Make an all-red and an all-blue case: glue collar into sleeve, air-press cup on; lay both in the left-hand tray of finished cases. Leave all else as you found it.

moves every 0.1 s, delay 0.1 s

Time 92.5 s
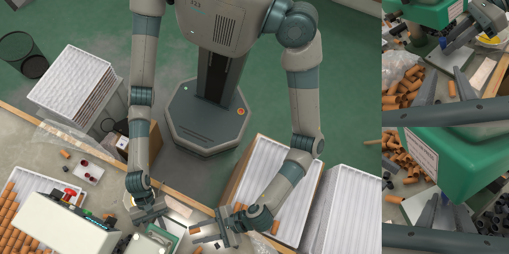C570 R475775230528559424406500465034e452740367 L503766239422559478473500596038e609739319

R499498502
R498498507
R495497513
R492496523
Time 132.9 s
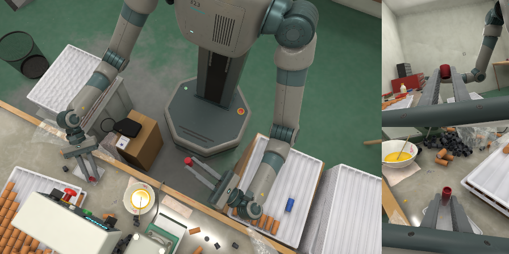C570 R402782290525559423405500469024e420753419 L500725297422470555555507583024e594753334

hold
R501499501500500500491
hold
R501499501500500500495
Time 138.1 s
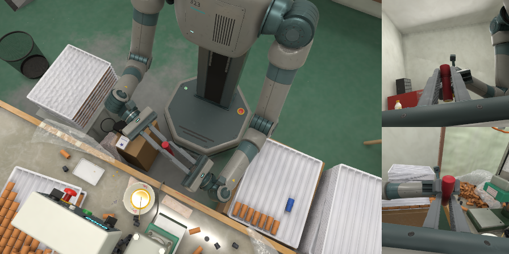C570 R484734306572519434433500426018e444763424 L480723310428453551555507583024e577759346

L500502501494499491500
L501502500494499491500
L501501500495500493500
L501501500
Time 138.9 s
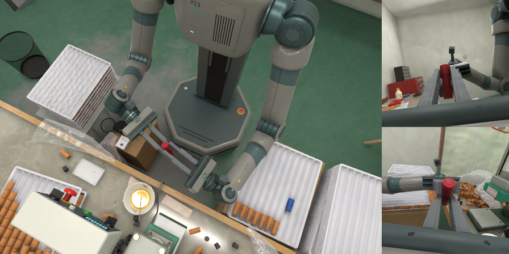C570 R484734306572519434433500426018e444763424 L480724310423467554555507583024e583757341

hold
hold
L500499501500500500510
hold
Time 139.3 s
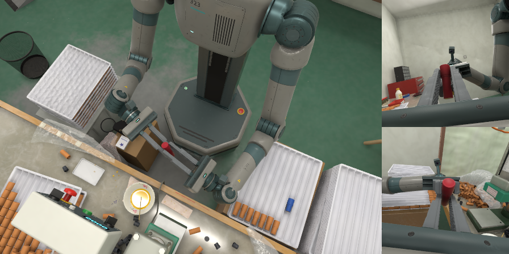C570 R484734306572519434433500426018e444763424 L480724310423467554555507583024e583757341

hold
hold
L501499501
L503499499
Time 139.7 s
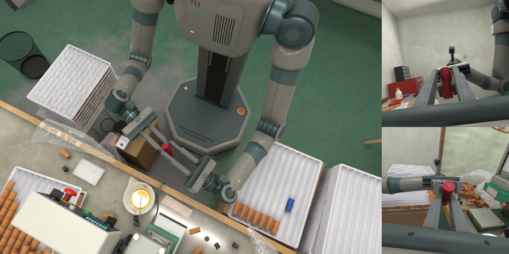C570 R484734306572519434433500426018e444763424 L480724310423467554555507583034e583757341

L508499496
L517502488500499499500
L525507478499497497504e516495491
R500501498500501500500 L528517463499492490500e526492488
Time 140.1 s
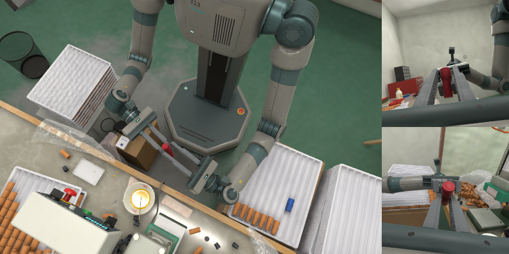C570 R484734306572519434433500426018e444763424 L482724308423467554555507583034e584757341

R499504493501502501500 L525527450498487483500
R496512480504505503500 L520536438498480476500
R492520466507508505500e508498476 L515542431497476471500
R488529452509512506500e511497467 L513545427497473468500
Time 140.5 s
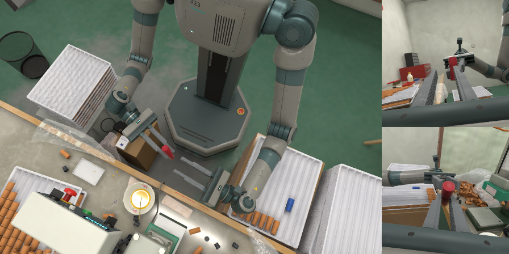C570 R483736304571521433431500428018e444763423 L491732294412481544545500589038e594754336

R485535443511514507500e515496461 L514546425496472467500
R484539439512515508500e516494456 L515547424496472467500e528479479
R483539438512516509500 L517546425496472466500e521477476
R483539438512516509500 L518545426496472467500
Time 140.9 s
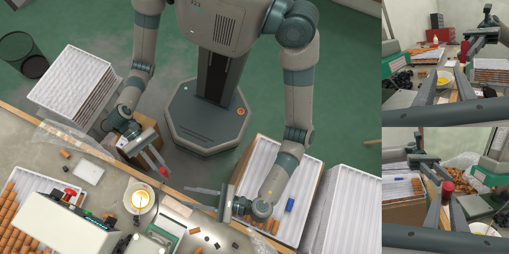C570 R479747286559534427422503438018e449762411 L496748269403517515514492599038e607747330

R482539438512517509500 L518541430496473468500
R483538440512516509500 L516533443497478474500
R484535444512515508500 L512524457498484481500
R487528455509512507500 L507514476498490488500
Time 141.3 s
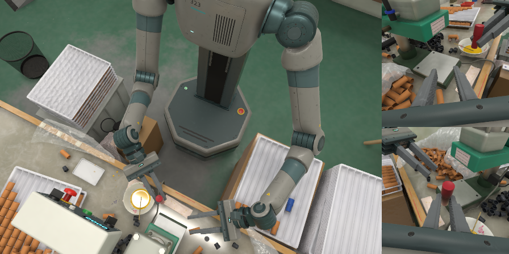C570 R474760265542549424412502453018e454758396 L502763245415551486482497598038e610740322

R490520468507509505500 L503506490499495494500
R494511483504506503500
Re507496490
hold
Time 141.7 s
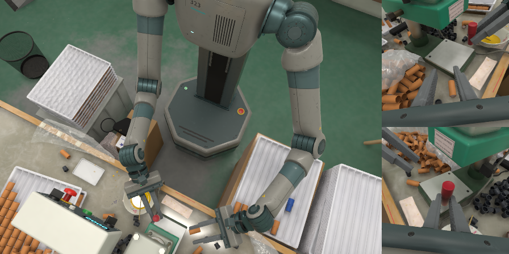C570 R471769252530558425407501464018e458753384 L504766238422559478473500596038e609738319

hold
hold
hold
hold
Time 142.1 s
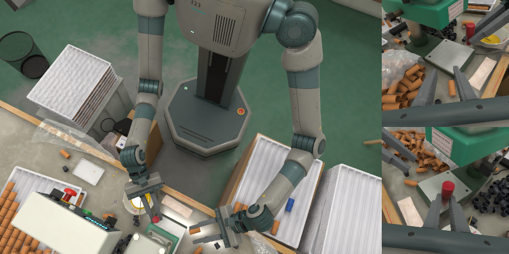C570 R471769251529559425406500465018e459753384 L504766239422559478473500596038e609738319

R499498501 L499498502
L498498502
hold
hold
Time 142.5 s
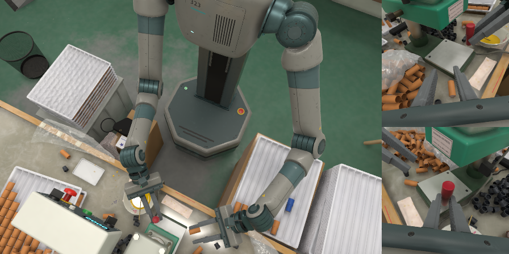C570 R470769251529559425406500465018e459753384 L504766239422559478473500596038e609738319

hold
hold
hold
hold
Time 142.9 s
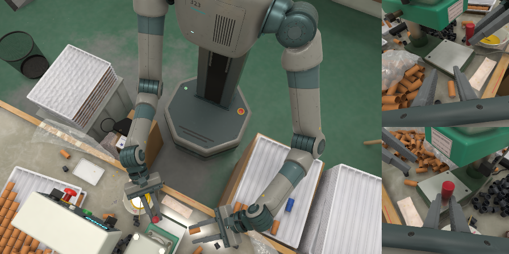C570 R470769251529559425406500465018e459753384 L503766239422559478473500596038e609738319

hold
R501500496
R503501489
R506503476
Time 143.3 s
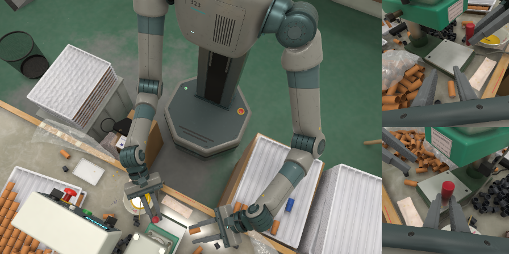C570 R470769250529559424406500465018e459752382 L503766239422559478473500596038e609738319

R508505467e497482471
R509507461e492477466
R508508461e493475466
R507508468e492477471
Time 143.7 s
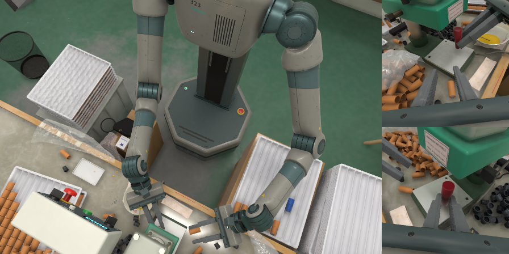C570 R473771241529559425406501465018e458748375 L503766239422559478473500596038e609738319

R505508477e490481478
R503507487e491487486
R501505494
R500502498
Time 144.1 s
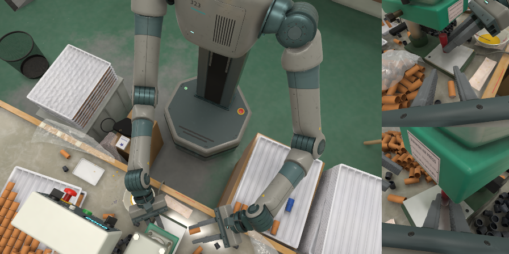C570 R475774231529559425406500465018e456742368 L503766239422559478473500596038e609738319

hold
hold
hold
hold
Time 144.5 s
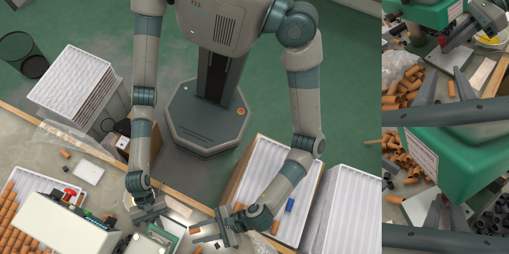C570 R475775231529559424406500465018e455741367 L503766239422559478473500596038e609738319

hold
hold
R500500501500500500516
hold
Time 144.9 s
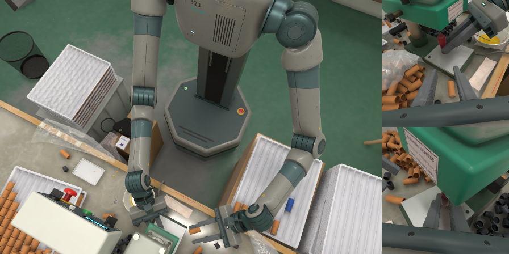C570 R475775231529559424406500465018e455741367 L503766239422559478473500596038e609738319

hold
hold
R498498504
R497498509
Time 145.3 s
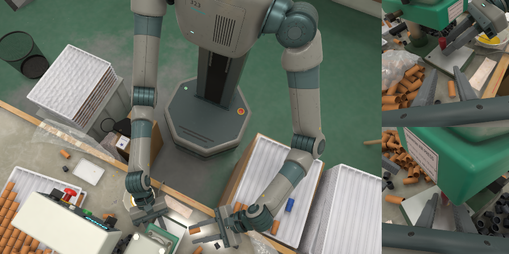C570 R475775231529559424406500465034e455741367 L503766239422559478473500596038e609738319

R493497518
R490495528
R486490536
R485482539
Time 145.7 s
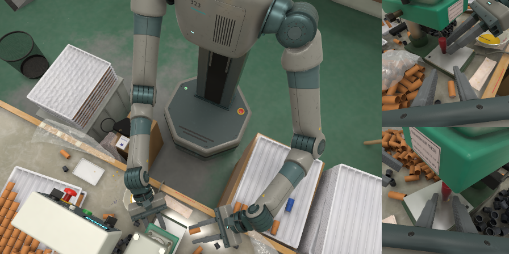C570 R474774235528559424406500465034e454744371 L503766239422559478473500596038e609738319

R483470538500500500480
R483456534
R483443530499500500500e483502510
R483434527498500500500e483498504
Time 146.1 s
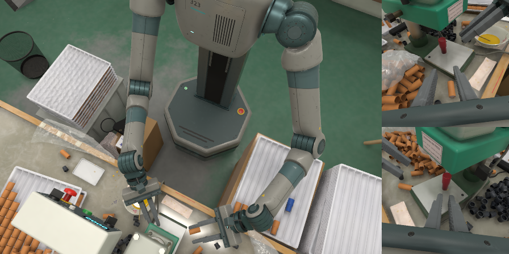C570 R467764249528559424406500465014e447749381 L503766239422559478473500596038e609738319

R484427523495502499500e486497501
R486421519492503498500e488495498
R487416516489504497500e492495495
R488413515487505496500
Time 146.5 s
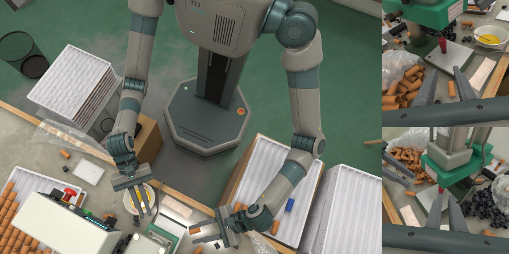C570 R463743255527555421406499467014e443749382 L503766239422559478473500596038e609738319

R488412514486506496500
R488412514486506496500
R488411514486506496500e497486481
R488411515486506496500e497484478
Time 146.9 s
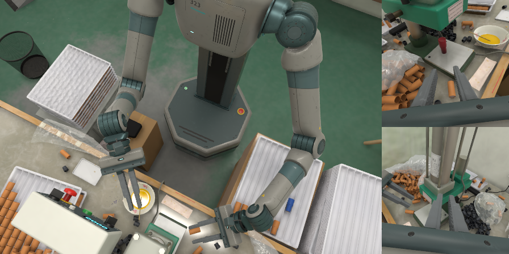C570 R459714260524541412404499473014e441747379 L503766239422559478473500596038e609738319

R488412514486506496500e498481475
R488414514486505497500e496478473
R488420510488505497500e495474471
R489430504491503498500e494471470
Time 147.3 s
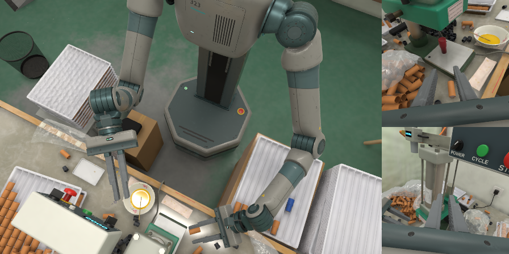C570 R455685264519526405402499480014e440740371 L503766239422559478473500596038e609738319

R491445499494502499500
R493462496497501499500
R495478496
R497489498
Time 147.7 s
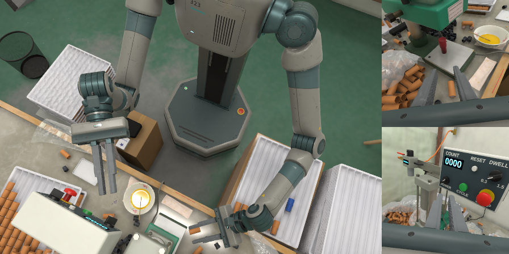C570 R452665264517518403401500483014e438731362 L503766239422559478473500596038e609738319

hold
hold
hold
hold
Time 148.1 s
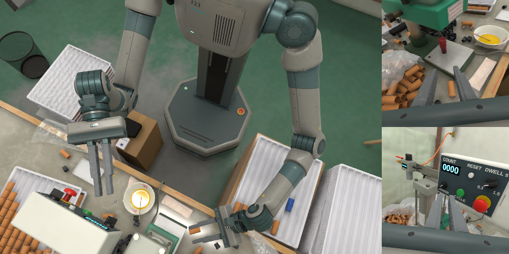C570 R451663263517518403401500483014e438729360 L503766239422559478473500596038e609738319

hold
hold
R499500502
hold
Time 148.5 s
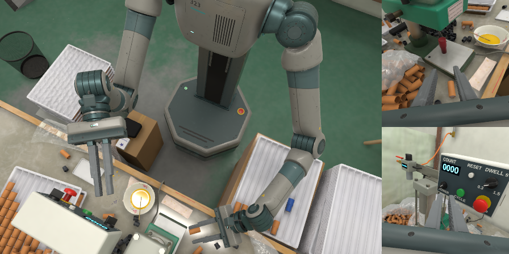C570 R451663263517518403401500483014e438729360 L503766239422559478473500596038e609738319

hold
hold
R496499495
R493499489
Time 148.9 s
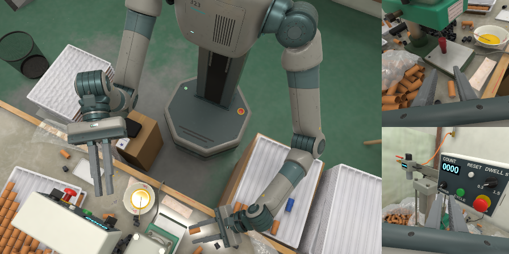C570 R451663263517518403401500483014e438729360 L503766239422559478473500596038e609738319

R489498481
R487499478
R488499480
R491499485
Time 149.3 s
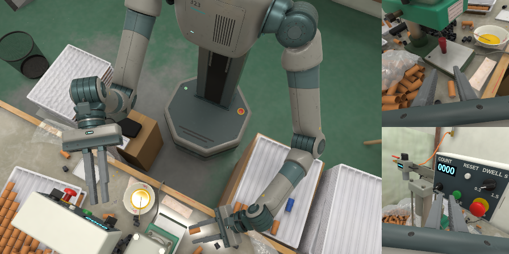C570 R448663258517518403401500483014e436728359 L503766239422559478473500596038e609738319

hold
R498498498
R503498508
R508498519
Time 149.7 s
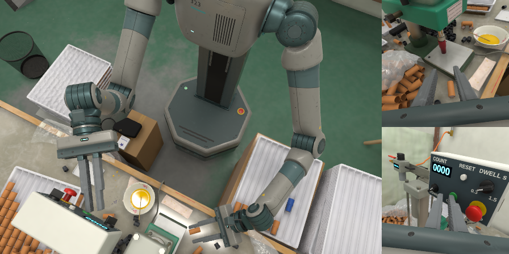C570 R447663255517518403401500483013e436726359 L504766239422559478473500596038e609738319

R512498527e507510505
R513498528
R510498521
R505499511
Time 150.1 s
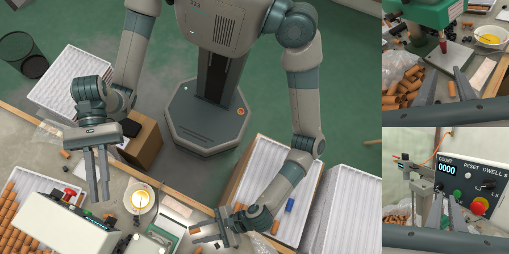C570 R450663261516517403401500483014e437729360 L503766239422559478473500596038e609738319

hold
hold
hold
hold
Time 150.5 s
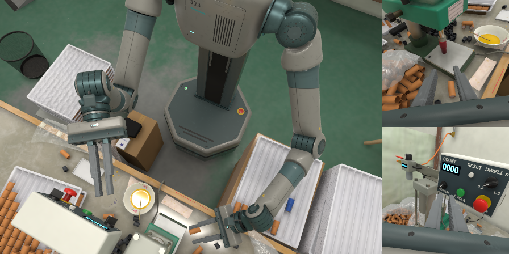C570 R451663263516518403401500483014e438730360 L503766239422559478473500596038e609738319

hold
hold
R500498502
hold
